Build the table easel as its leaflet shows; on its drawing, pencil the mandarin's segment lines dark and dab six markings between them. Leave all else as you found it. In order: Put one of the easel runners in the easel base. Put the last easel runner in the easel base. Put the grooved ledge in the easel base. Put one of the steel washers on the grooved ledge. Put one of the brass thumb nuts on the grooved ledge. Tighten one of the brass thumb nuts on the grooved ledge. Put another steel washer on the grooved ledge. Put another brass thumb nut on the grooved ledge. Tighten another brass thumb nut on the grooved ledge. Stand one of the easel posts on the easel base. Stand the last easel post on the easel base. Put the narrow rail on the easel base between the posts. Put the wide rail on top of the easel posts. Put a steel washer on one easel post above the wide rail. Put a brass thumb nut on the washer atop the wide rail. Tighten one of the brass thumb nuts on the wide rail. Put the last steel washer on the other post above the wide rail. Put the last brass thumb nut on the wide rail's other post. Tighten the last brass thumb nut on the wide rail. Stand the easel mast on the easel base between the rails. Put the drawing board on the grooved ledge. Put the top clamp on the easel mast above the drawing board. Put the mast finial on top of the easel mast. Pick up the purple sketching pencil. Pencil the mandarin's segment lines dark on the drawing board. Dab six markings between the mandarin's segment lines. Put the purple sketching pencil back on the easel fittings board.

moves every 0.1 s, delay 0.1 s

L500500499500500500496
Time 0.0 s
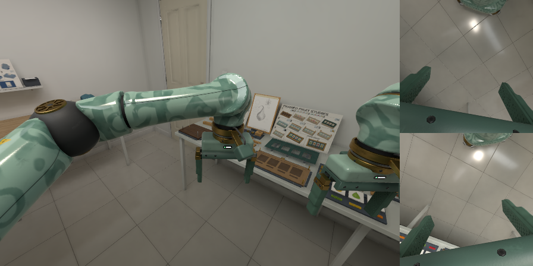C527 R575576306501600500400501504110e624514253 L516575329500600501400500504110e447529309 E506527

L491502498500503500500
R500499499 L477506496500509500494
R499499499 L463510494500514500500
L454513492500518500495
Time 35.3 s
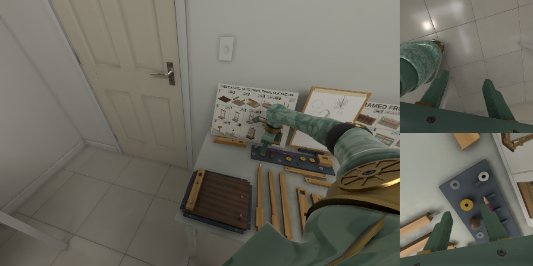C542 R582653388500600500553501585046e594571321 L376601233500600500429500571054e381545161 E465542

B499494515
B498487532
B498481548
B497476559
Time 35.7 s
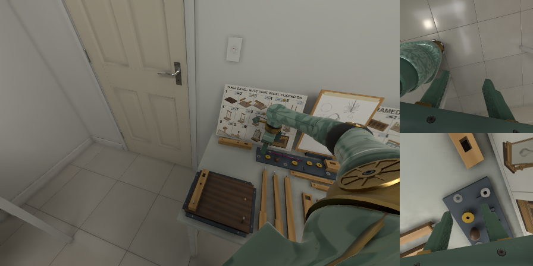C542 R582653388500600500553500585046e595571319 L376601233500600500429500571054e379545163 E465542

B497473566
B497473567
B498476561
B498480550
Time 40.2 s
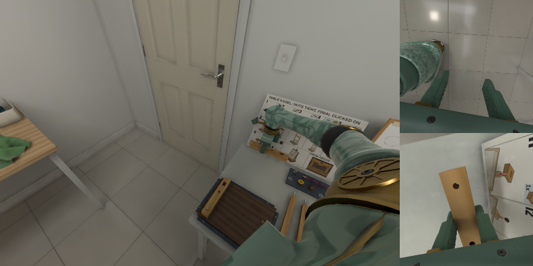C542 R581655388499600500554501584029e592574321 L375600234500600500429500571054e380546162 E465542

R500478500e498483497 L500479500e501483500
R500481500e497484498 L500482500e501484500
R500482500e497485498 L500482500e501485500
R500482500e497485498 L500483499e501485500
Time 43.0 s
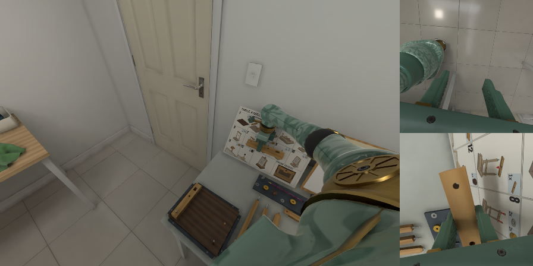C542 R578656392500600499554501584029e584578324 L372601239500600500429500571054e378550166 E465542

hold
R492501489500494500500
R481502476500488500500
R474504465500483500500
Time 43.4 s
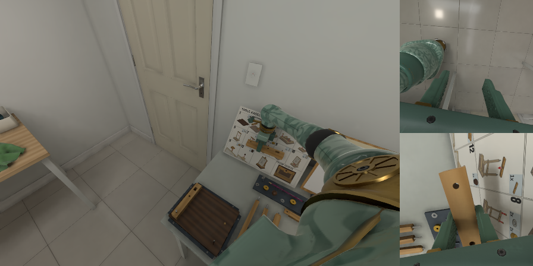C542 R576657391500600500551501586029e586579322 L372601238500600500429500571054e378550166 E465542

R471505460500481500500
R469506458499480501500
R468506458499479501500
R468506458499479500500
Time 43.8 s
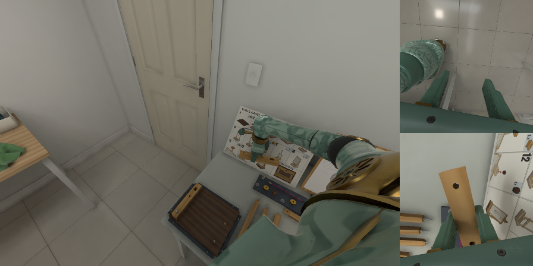C542 R565659375500600500527500596029e597578315 L372602239500600500429500571054e378550166 E465542

R469506458499479500500
R469506459499480501500
R469507458499480501500
R469506458500480500500
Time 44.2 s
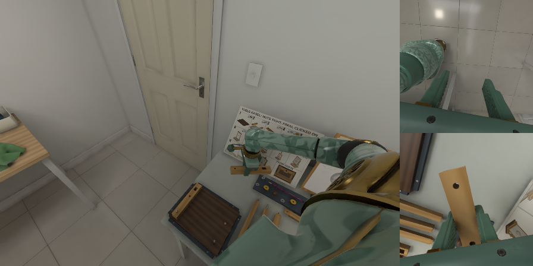C542 R552661358500600500497500600029e600578312 L372602239500600500429500571054e378550166 E465542

R469506459500479500500
R469506459500479500500
R469506459499480500500
R469506459499480500500
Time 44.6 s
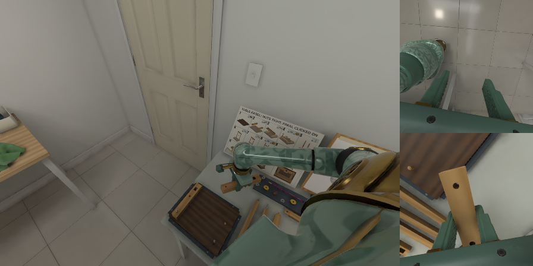C542 R538664340500600500467500594029e599582310 L372602239500600500429500571054e378550166 E465542

R469506460500480500500
R469506460500480500500
R469506459500480500500
R469506459500480501500
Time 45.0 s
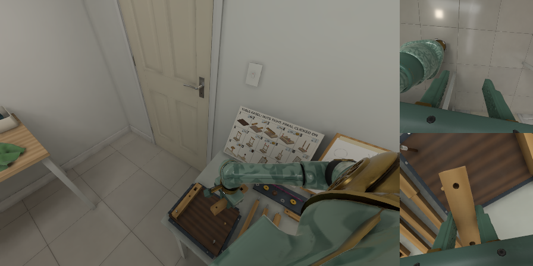C542 R525667323500600500440500580029e593591307 L372602239500600500429500571054e378550166 E465542

R471507461500481501500
R479509471499486500500
R487509483500492500500
R494506492500496500500
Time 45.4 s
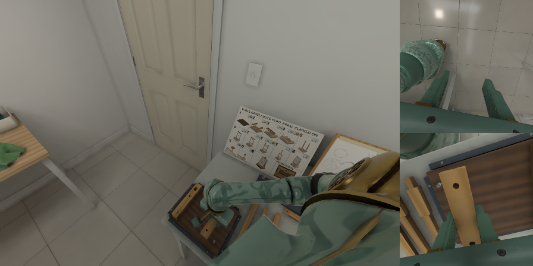C542 R514670308500600500421500562029e585600303 L372602239500600500429500571054e379550167 E465542

R498503497
hold
hold
hold
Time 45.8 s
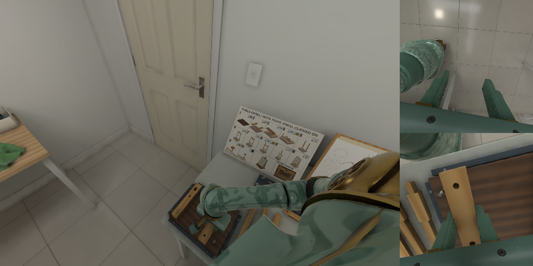C542 R512672306500600500419500559029e583601302 L372602239500600500429500571054e378550166 E465542

hold
R501499499
hold
R501500499
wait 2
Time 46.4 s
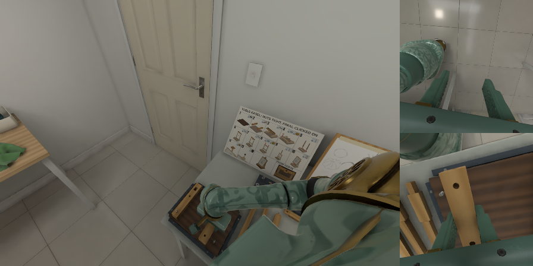C542 R512672305500600500419500559029e583601302 L372602239500600500429500571054e378550166 E465542

hold
R516501497
R529503495
R525502496
R512501498
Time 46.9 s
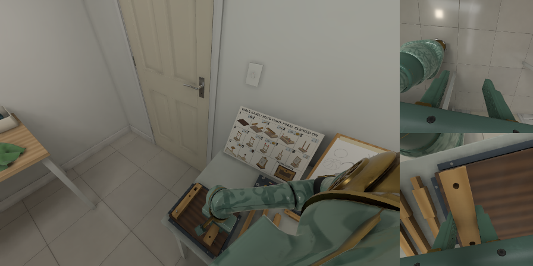C542 R518673304500600500419500559029e589599301 L372602239500600500429500571054e379550166 E465542

R504500499499500499500
hold
hold
hold
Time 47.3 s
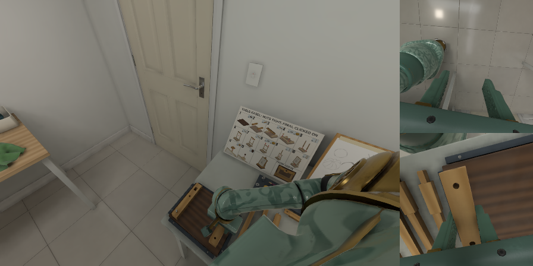C542 R521673304500600499419501559029e591597301 L372602239500600500429500571054e379550166 E465542

hold
R499500500
R499501500
R500503500
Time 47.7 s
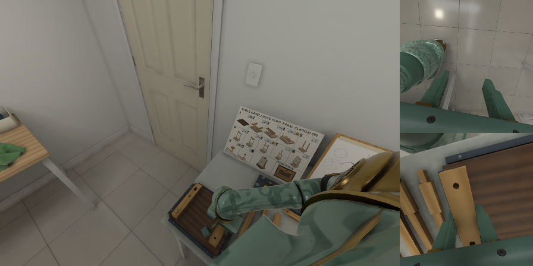C542 R521673304500600499419501559029e591597301 L372602239500600500429500571054e378550166 E465542

R501504500
R501505500500500501500
R500505500
R500505500
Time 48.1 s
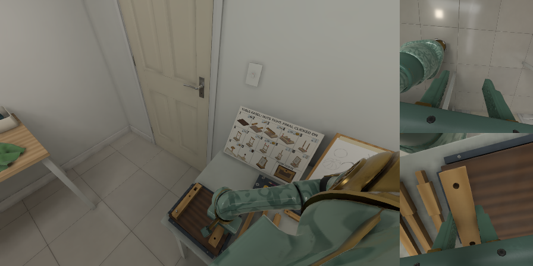C542 R521675304500600499419500559029e590598300 L372602239500600500429500571054e378550166 E465542

R500506500
R501506500
R500505499
R500505499
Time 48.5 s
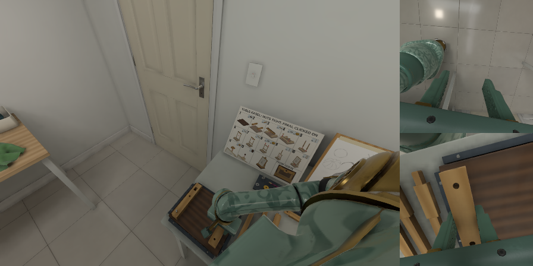C542 R521678304499600499419500559029e590598300 L372602239500600500429500571054e378550166 E465542

R500505500
R500505500
R500505500
R501505500
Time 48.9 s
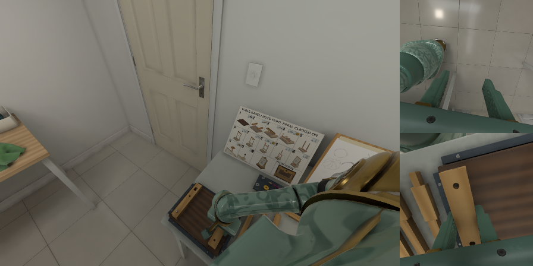C542 R521680304499600499419500559029e589599299 L372602239500600500429500571054e378550166 E465542

R501505500
R500505500
R500505500
R500505500
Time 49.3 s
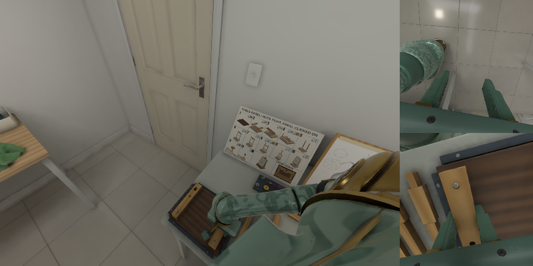C542 R521683304499600499419500559029e589600299 L372602239500600500429500571054e378550166 E465542

R500505500
R500506500
R500506500
R500505500
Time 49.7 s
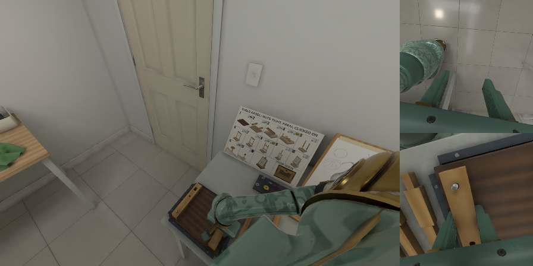C542 R521685304499600499419500559029e588601298 L372602239500600500429500571054e378550166 E465542

R500504500
R500503500500500500500
R500500500500500500500
hold
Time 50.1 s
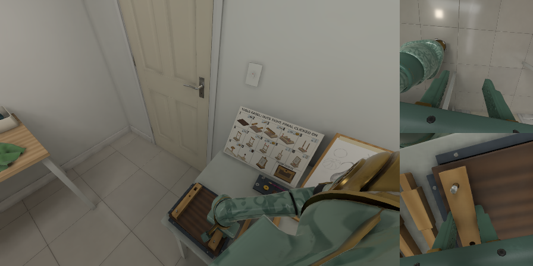C542 R521687304500600500419500559029e587602298 L372602239500600500429500571054e378550167 E465542

hold
hold
hold
R500500500500500500517
hold
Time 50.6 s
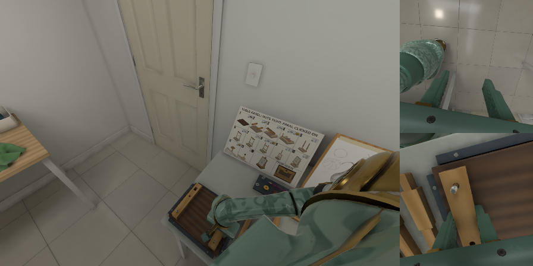C542 R521687304500600500419500559029e587602297 L372602239500600500429500571054e378550166 E465542

hold
hold
R500499500
R500488500
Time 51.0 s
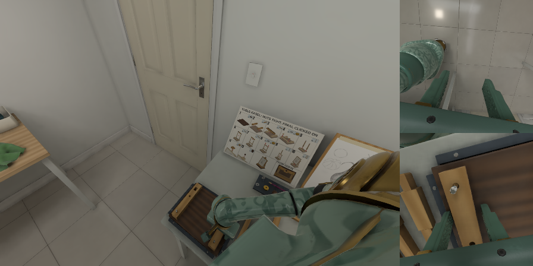C542 R521687304500600500419500559046e587602297 L372602239500600500429500571054e378550166 E465542

R501473499
R509467489500490500500
R520470474500476500500
R528480462500467500500
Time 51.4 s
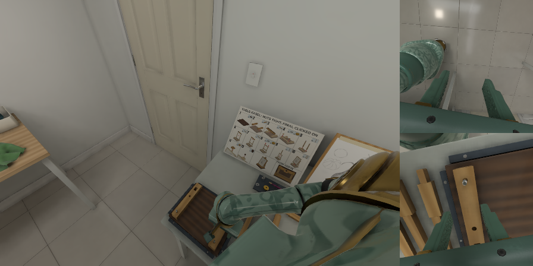C542 R523676301500600500414499551046e591598299 L372602239500600500429500571054e379550166 E465542

R532491457500463499497
R534497455499462499500
R534498455499462499500
R534499455499462500500
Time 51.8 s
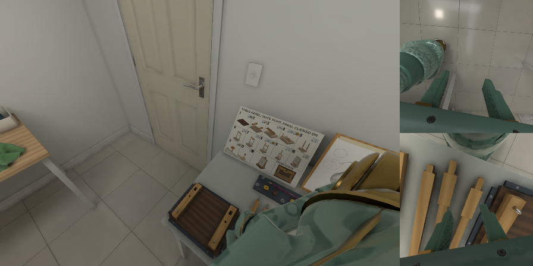C542 R537672283500600500400500500043e601590298 L372602239500600500429500571054e378550166 E465542

R534499455499462500500e513486496
R534499456500463500500e511489496
R534498456500463500497
R534498456500463499497
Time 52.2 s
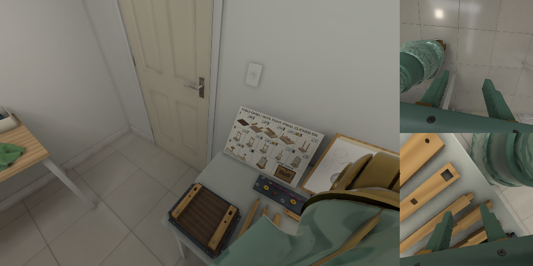C542 R551672264500600501416500446043e607584296 L372602239500600500429500571054e378550166 E465542

R535499456499462499500
R539499462499462500500
R545498472500463500500
R548498489500463500500
